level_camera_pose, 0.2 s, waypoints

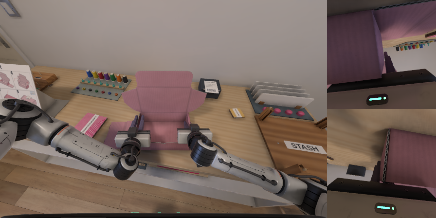R 122 509 344, 1 60 80, -100 1 1, 9. L -118 475 354, -1 32 95, -100 0 -1, 20. Base. Head 0 49. Camera 539, 0 75 66, 100 0 0
R530627336501560580400501501009 L470619339499532595400500499020 B500500500 E500500

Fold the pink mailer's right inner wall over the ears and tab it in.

R531628336501559581400501501000 L470612337499530595400500499020 E499500
